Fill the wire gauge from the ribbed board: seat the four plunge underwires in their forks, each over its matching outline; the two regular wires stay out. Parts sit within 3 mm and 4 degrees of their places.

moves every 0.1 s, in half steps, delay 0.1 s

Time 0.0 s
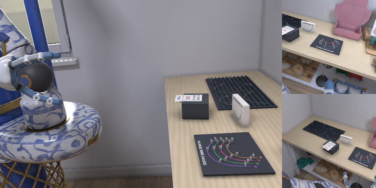C520 R443539412598511519514535407142t500418647i571541647m429541647e373477458

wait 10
B501502501
B502508505
B504516510
B507525514
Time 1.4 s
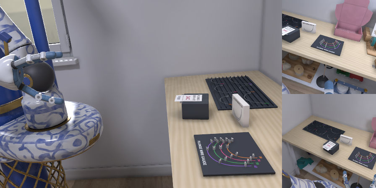C520 R445539413597511520515535408142t500418647i571541647m429541647e374477459

B509533518
B510539523
B512545527
B513550529
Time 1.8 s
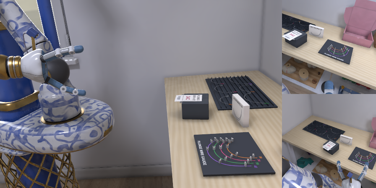C520 R459539428596511526521535409142t500418647i571541647m429541647e384477468

B514555532
B515558534
B515560535
B515562536
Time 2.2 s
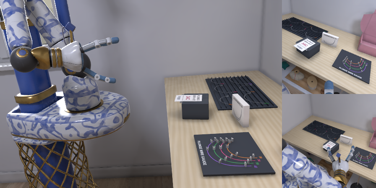C520 R479539454593511535530535411142t500418647i571541647m429541647e399477485

B515561535
B515560534
B515558534
B514555532
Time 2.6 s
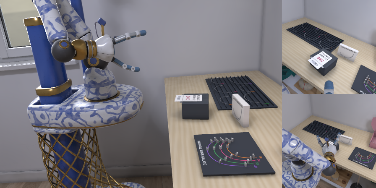C520 R495539480589511544538535414142t500418647i571541647m429541647e415477507

B513550529
B512545526
B510538523
B508532519
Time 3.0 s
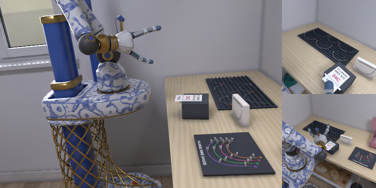C520 R508539507585511552546535418142t500418647i571541647m429541647e426477526

B507524514
B505516509
B502508505
hold
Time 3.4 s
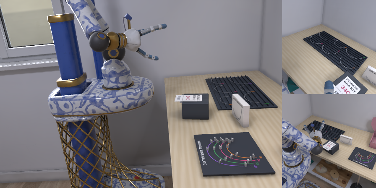C520 R515539521582511556549535420142t500418647i571541647m429541647e431477536

hold
hold
hold
R502502500
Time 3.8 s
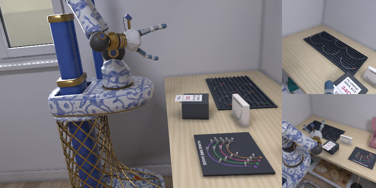C520 R514539521582511556550535420142t500418647i571541647m429541647e431477536

R509510493495502507500t500506500i495497500m505497500
R518518486488502514500t500512500i490494500m510494500
R526526481482504520500t500511500i490494500m510494500
R529532474477504525500t500509499i491495499m509495499
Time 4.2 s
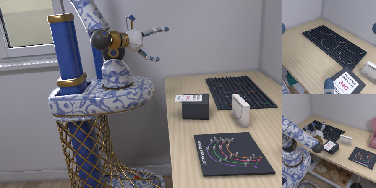C520 R517542519582520554547533418130t500427647i563537647m437537647e434475536

R531532472475502525500t500506500i491495500m509495500
R530530470475502523500t500505500i490495500m510495500
R529528472473500524500t500506500i490494500m510494500
R531524474473498524500t500507500i490494500m510494500
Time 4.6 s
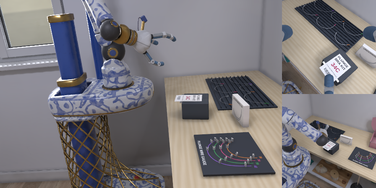C520 R524550513576544547540525412108t500435647i552530647m448530647e445471539

R533522476472496522500t500508500i490494500m510494500
R537520477472492522500t500508500i490494499m510494499
R542516483472490522500t500508500i490494496m510494496
R551514490474488519500t500508500i490494491m510494491
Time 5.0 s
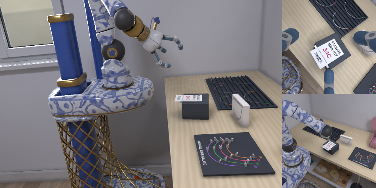C520 R531555508564565540541514410083t500445647i540523646m460523646e453469540

R560512498476484517500t500509500i489494487m511494487
R569514507476480515500t500510498i490494490m510494490
R581516518477478513500t500512492i490494494m510494494
R588518529481476510500t500512489i491495498m509495498
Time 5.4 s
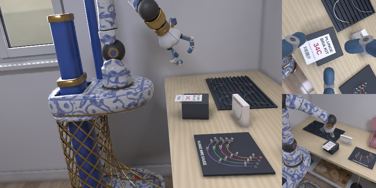C520 R545559508550580534553504415055t500456646i527516634m473516634e466468541

R589524537483474508500t500511488i490495499m510495499
R586530544485474508500t500510493i495497500m505497500
R582540546487474508500t500508497i496497500m504497500
R574550545485474508500t500507499i497498500m503498500
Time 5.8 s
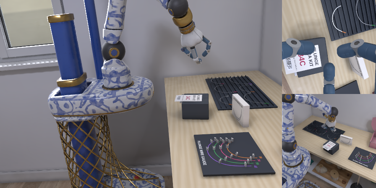C520 R564565517536588532568498427031t500471633i518511633m482511633e487471545

R564558542483474508500t500505500
R553564540481474510500t500505500
R545570535479474513500t500504500
R536574530479476513500t500503498i497498498m503498498e567542538
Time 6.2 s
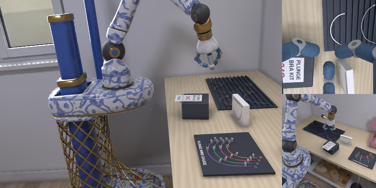C520 R577579526522594526582496443023t500477633i515509633m485509633e505478551

R528580527479478513500t500502500i500501500m500501500e564546542
R523584525477478513500t500501499i499499499m501499499
R519588522475478513500t500502499i499499499m501499499
R516588518475480513500t500501500i501500500m499500500
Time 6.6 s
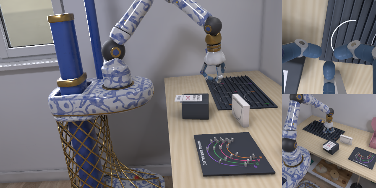C520 R583598532508599512591497459020t500480632i514508632m486508632e520488560

R512570515481486510500t500502501i501501501m499501501
R507550511487490508500
R503526506i501501501m499501501
hold
